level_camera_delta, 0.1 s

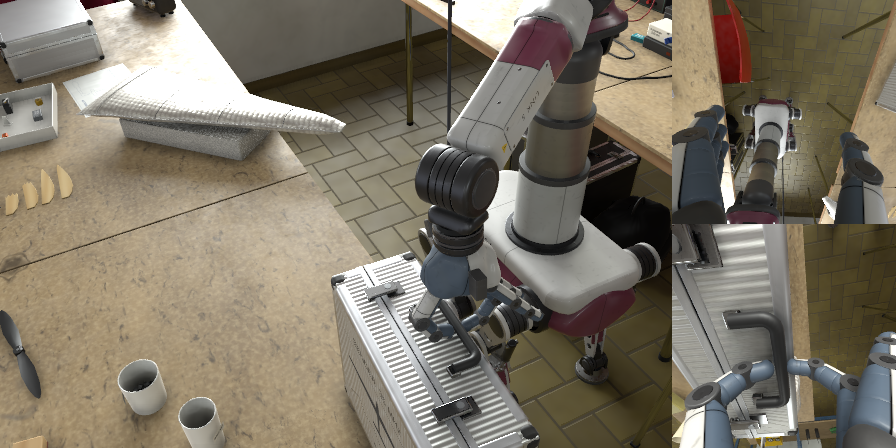R 106 672 566, 4 99 -10, 94 0 33, 12, tips 0 -19 129, 23 100 132, 0 10 131, -23 100 132. L 549 461 865, 0 100 0, -91 0 -41, 126, tips 0 76 145, 23 -74 147, 0 -74 147, -23 -74 147. Camera 948, -6 64 77, 100 9 0

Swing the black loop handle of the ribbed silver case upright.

R500500500500500500488t500506497i500496504m500493495r500496504
